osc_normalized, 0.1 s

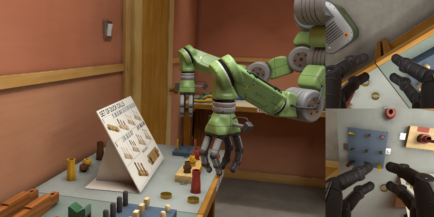R 554 -222 1007, -2 1 -100, -14 99 2, 20, tips 19 -18 146, 18 18 146, -18 18 146, -18 -17 146. L 320 439 982, 0 0 -100, 58 82 0, 36, tips 18 26 146, 18 -26 147, -18 -26 147, -18 26 147. Base. Camera 204 1490 1301, 26 -95 -15, -96 -26 3

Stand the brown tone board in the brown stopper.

[0.024, -0.056, -0.018, 0.024, -0.001, 0.219, 0.69, 0.000, 0.000, 0.000, 0.000, 0.000, 0.000, 0.000, 0.000, 0.000, 0.000, 0.000, 0.000, 0.000, 0.000, 0.000, 0.000, 0.000, 0.000, 0.43, 0.000, 0.000, 0.000, 0.000, 0.000, 0.000, 0.000, 0.000, 0.000, 0.000, 0.000, 0.000, 0.000, 0.000, 0.000]
